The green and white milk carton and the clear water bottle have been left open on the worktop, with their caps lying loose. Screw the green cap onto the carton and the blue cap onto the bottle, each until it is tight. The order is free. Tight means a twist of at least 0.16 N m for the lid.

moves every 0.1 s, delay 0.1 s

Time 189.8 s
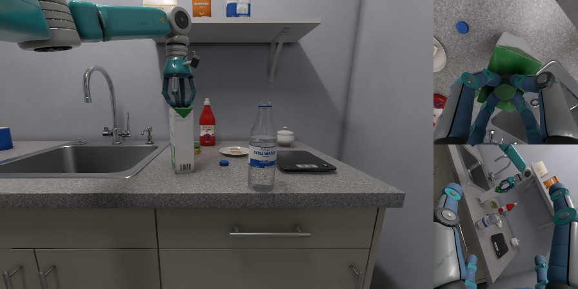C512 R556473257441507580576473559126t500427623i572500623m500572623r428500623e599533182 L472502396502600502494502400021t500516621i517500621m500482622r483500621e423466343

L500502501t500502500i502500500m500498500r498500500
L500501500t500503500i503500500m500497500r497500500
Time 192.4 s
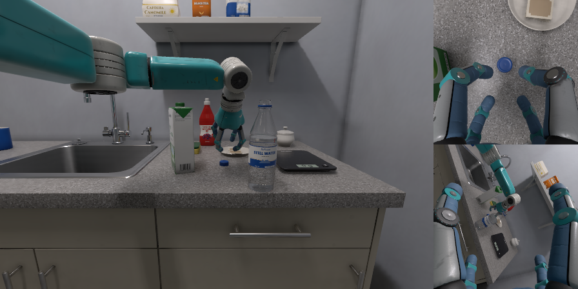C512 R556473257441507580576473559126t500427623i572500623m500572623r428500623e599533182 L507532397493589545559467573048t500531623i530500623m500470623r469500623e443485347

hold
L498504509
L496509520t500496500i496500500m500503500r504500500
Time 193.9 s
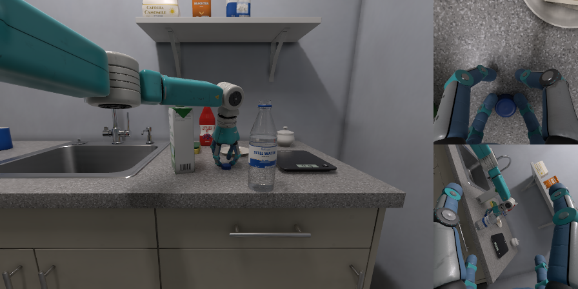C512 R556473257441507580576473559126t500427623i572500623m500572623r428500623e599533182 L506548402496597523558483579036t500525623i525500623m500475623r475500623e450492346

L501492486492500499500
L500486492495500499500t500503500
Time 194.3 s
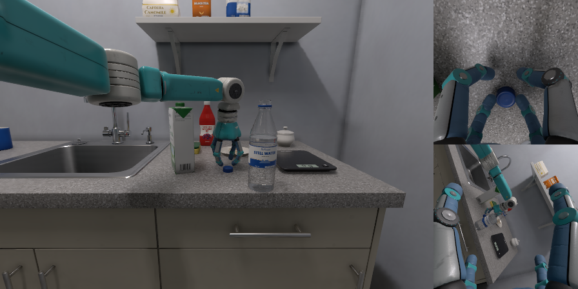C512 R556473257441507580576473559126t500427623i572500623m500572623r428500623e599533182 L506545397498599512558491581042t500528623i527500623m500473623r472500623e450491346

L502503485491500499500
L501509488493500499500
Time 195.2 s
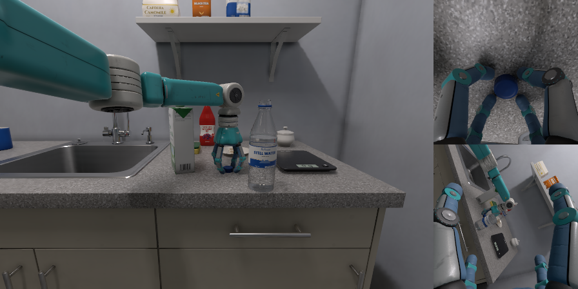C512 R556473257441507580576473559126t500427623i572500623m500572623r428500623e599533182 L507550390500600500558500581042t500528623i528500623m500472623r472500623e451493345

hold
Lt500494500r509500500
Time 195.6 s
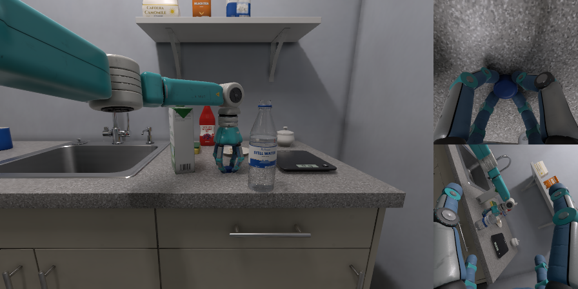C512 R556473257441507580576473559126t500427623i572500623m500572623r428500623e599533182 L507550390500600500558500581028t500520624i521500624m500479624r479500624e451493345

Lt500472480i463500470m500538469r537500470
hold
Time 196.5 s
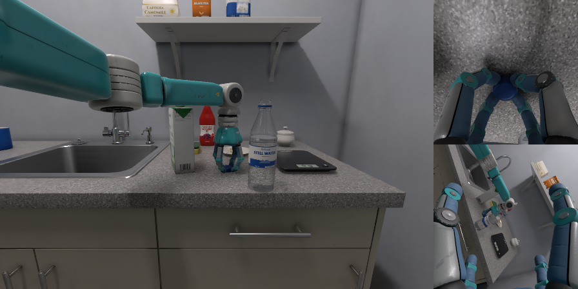C512 R556473257441507580576473559126t500427623i572500623m500572623r428500623e599533182 L507550390500600500558500581024t500517621i519500622m500480622r481500622e450493345

L500457499500495500500
L499447499500487500500
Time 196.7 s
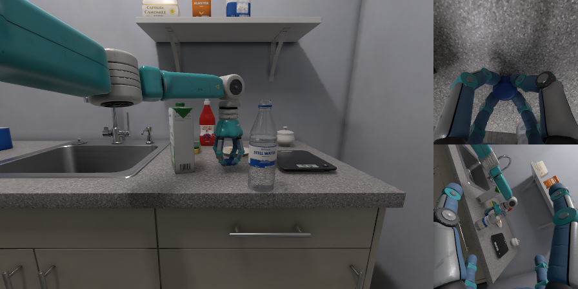C512 R556473257441507580576473559126t500427623i572500623m500572623r428500623e599533182 L507543390500600500557500582024t500517621i519500622m500480622r481500622e450491346

L500440498500471500500
L502439495500457500500
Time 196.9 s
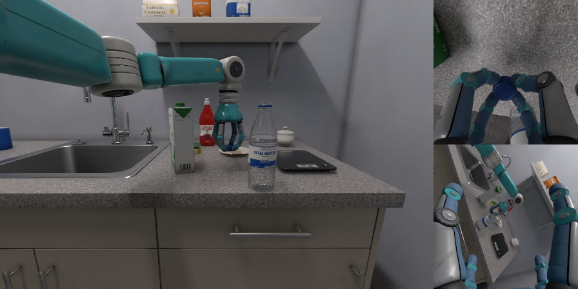C512 R556473257441507580576473559126t500427623i572500623m500572623r428500623e599533182 L507530390500600500545500589024t500517621i519500622m500480622r481500622e450486346

L504439493500450500500
L506440490500447500500e510469498
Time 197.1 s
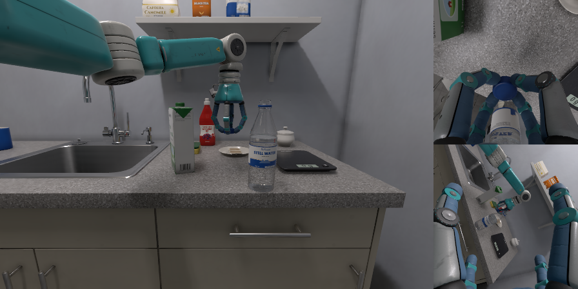C512 R556473257441507580576473559126t500427623i572500623m500572623r428500623e599533182 L508517389500600500512500599024t500517621i519500622m500480622r481500622e451480346

L508442485499446500500e509462496
L512445478499447500500e508454493
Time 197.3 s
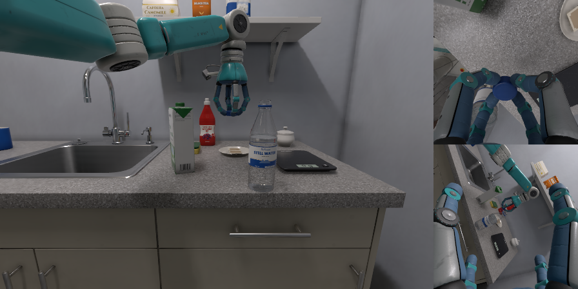C512 R556473257441507580576473559126t500427623i572500623m500572623r428500623e599533182 L510505387500600500472500596024t500517621i519500622m500480622r481500622e453473346

L518455469500448500500e504456490
L523467461500449500500e505461489
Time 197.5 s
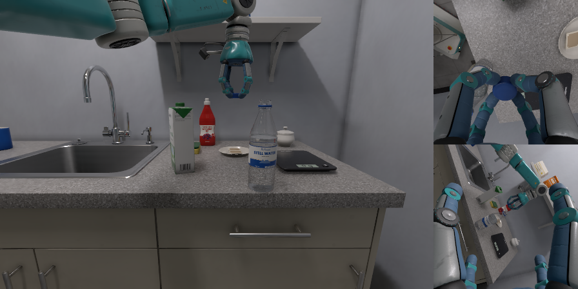C512 R556473257441507580576473559126t500427623i572500623m500572623r428500623e599533182 L513493381500600500437500578024t500517621i518500622m500480622r481500622e454463345

L526481457499455500500e507471490
L526491457499463500500t500476485i465499473m500538470r535499473e508482492
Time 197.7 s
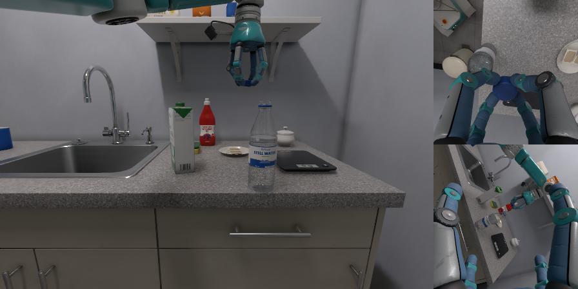C512 R556473257441507580576473559126t500427623i572500623m500572623r428500623e599533182 L518487373500600501413500550024t500517621i518500622m500480622r481500622e455454342

L519502467499477500500i465499473r535499473e506496497
L510509480499490500500i465499473r535499473
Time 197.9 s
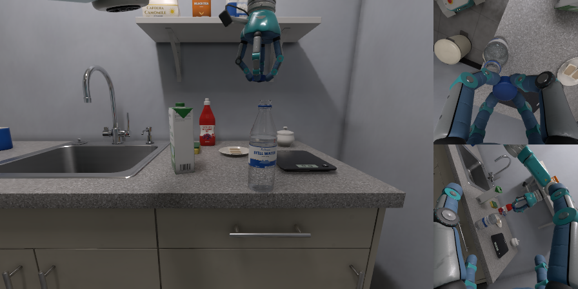C512 R556473257441507580576473559126t500427623i572500623m500572623r428500623e599533182 L524486364500600500404500528024t500517621i518500622m500480622r481500622e457450341

L504507492500497499500i465499473r535499472
L501502498500499499500i465499473r535499472
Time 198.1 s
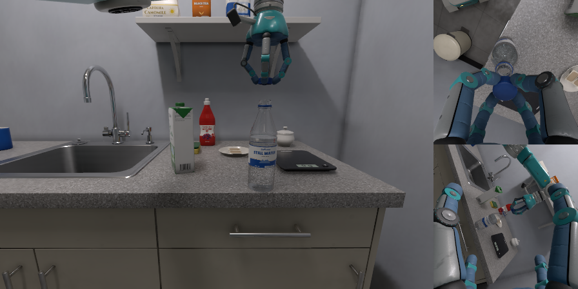C512 R556473257441507580576473559126t500427623i572500623m500572623r428500623e599533182 L526489361500600500403500524024t500517621i518500622m500480622r481500622e458451340

Li465498473r535498472
Li465498473r535498473
L499499500i465498473r535498473
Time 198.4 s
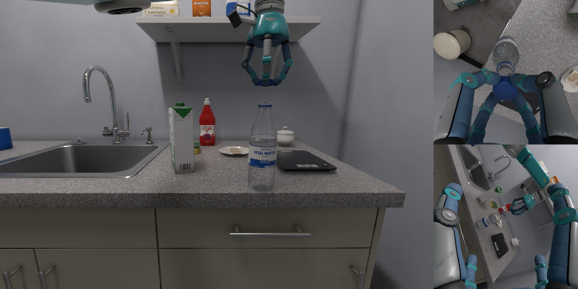C512 R556473257441507580576473559126t500427623i572500623m500572623r428500623e599533182 L526489361500600500403500523024t500517621i519500622m500480622r481500622e458451341

L499506500i465498473r535498473
L499514500i465498473r535498473
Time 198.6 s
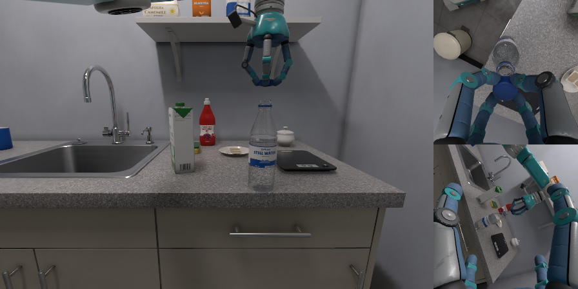C512 R556473257441507580576473559126t500427623i572500623m500572623r428500623e599533182 L526490361500600500403500523024t500517621i519500622m500480622r481500622e458451341

L499516500i465498473r535498473
L499512500i465498473r535498473
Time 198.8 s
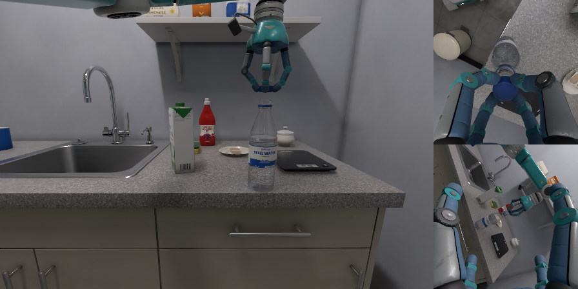C512 R556473257441507580576473559126t500427623i572500623m500572623r428500623e599533182 L526494361500600500403500523024t500517621i519500622m500480622r481500622e457452341

L499509499i465498473r535498473
L499507499i465498473r535498473
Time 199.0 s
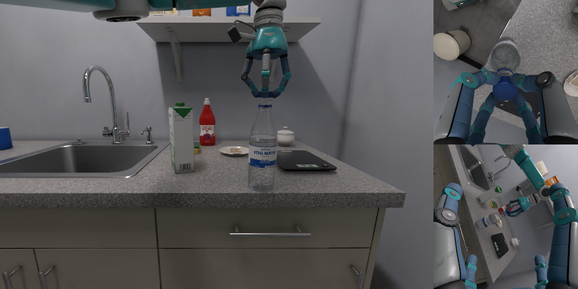C512 R556473257441507580576473559126t500427623i572500623m500572623r428500623e599533182 L526496361500600500403500523024t500517621i519500622m500480622r481500622e457454342

L499506500t500477485i465498473r535498473
L500505500i465498473r535498473
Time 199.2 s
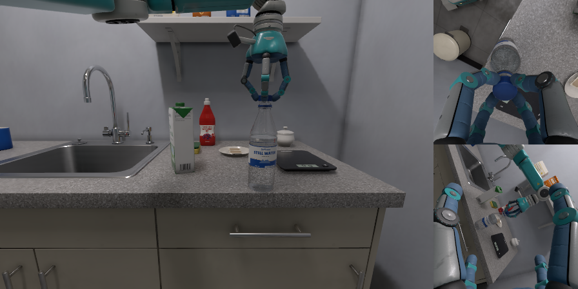C512 R556473257441507580576473559126t500427623i572500623m500572623r428500623e599533182 L526498361500600500403500523024t500517621i519500622m500480622r481500622e456455342

L500503499i465498473r535498473
L499502499i465498473r535498473
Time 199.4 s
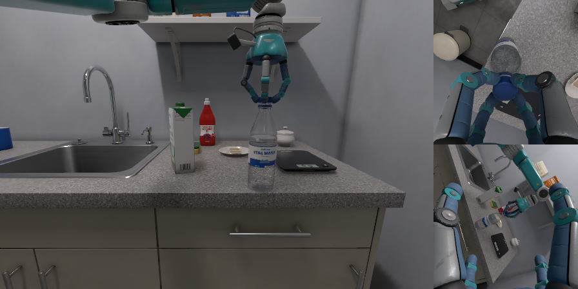C512 R556473257441507580576473559126t500427623i572500623m500572623r428500623e599533182 L526499361501600500403501523024t500517621i519500622m500480622r481500622e456455342

Li465498473r535498473
Li465498473m500538469r535498473
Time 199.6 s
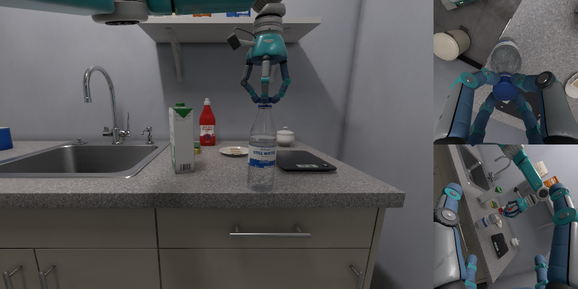C512 R556473257441507580576473559126t500427623i572500623m500572623r428500623e599533182 L526499361501600500403501523024t500517621i519500622m500480622r481500622e456455342

L500503499500501501500i465498473r535498473
L500511500500507501500i465497473r535497473
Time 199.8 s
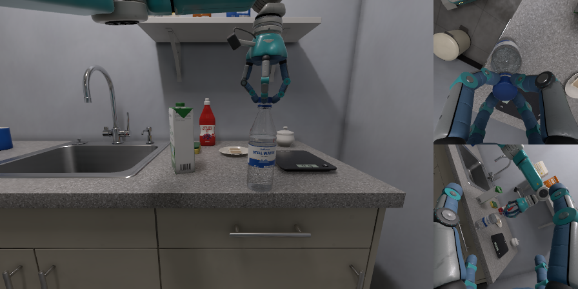C512 R556473257441507580576473559126t500427623i572500623m500572623r428500623e599533182 L526499361501600500403501523024t500517621i519500622m500480622r481500622e456455342

L500520500500516500500i465497473r535497473
L499521500500528501500t500475483m500537472
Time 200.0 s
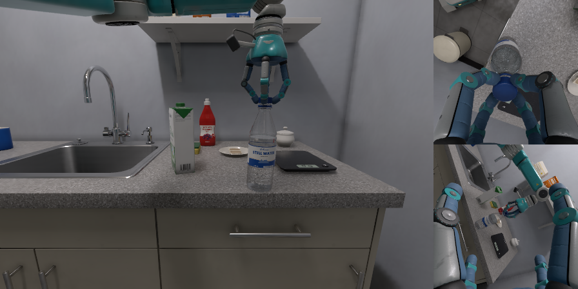C512 R556473257441507580576473559126t500427623i572500623m500572623r428500623e599533183 L526499361501600501405501530024t500517621i518500621m500480622r481500621e456455343

L500520501499540502500
L501519502499546502500
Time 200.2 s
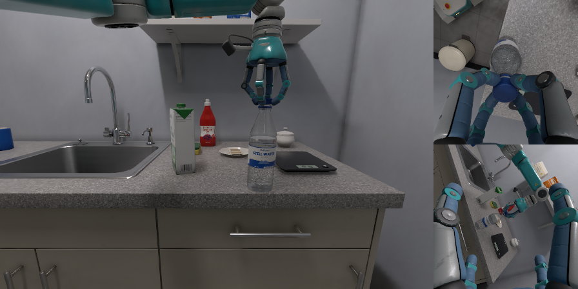C512 R556473257441507580576473559126t500427623i572500623m500572623r428500623e599533183 L526500361502600501414501552024t500517621i518500621m500480621r481500621e456456344

L500520502500547502500
L500520501500547502500
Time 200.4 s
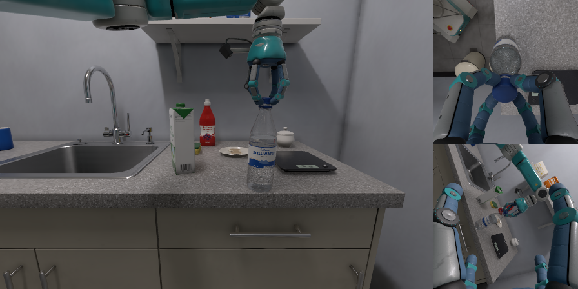C512 R556473257441507580576473559126t500427623i572500623m500572623r428500623e599533183 L526500361502600501437501577024t500517621i518500620m500480621r481500621e456457343

L500520501499547502500
L501520501499547503500
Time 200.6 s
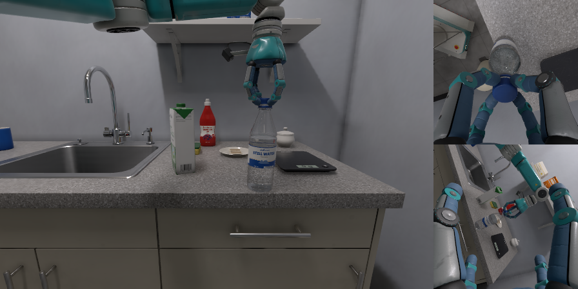C512 R556473257441507580576473559126t500427623i572500623m500572623r428500623e599533183 L526500362502600501466500594024t500517621i518500620m500480621r481500621e456458344

L501520501500547502500
L501520501500548502500
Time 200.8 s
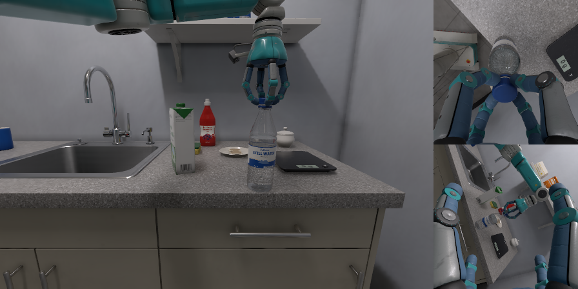C512 R556473257441507580576473559126t500427623i572500623m500572623r428500623e599533183 L527500362502600501500499600024t500517621i518500620m500480621r481500621e457459344

L500520501500547502500
L501520501500547502500
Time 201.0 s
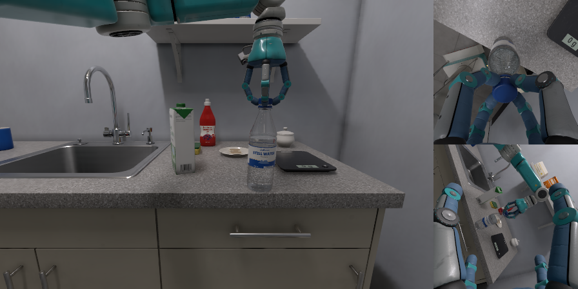C512 R556473257441507580576473559126t500427623i572500623m500572623r428500623e599533183 L527500362502600501535499594024t500517621i518500620m500480621r481500621e457459344

L501520500500547502500
L500520500500547502500
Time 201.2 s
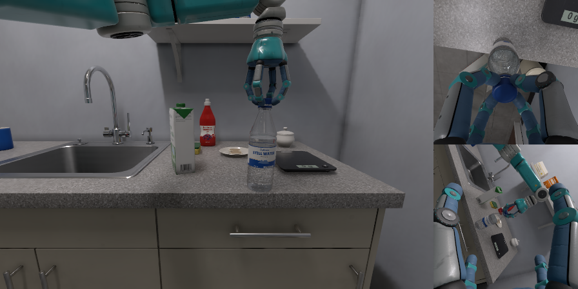C512 R556473257441507580576473559126t500427623i572500623m500572623r428500623e599533183 L527500362502600501564498577024t500517621i518500620m500480621r481500621e457460344

L500520500500548502500
L500520501499547502500
